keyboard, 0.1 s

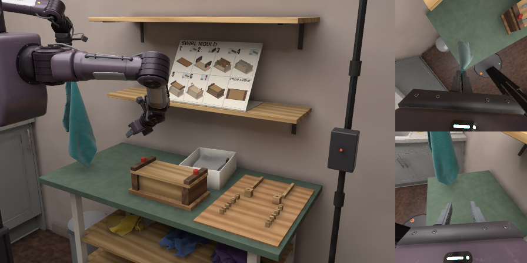R -275 485 1524, -57 57 59, 66 -11 74, 43. L -572 253 1670, 1 100 10, 36 9 -93, 3. Base. Camera 1588, 0 30 95, 100 0 0

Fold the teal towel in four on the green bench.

L> d1 r1 q4 l1 x3
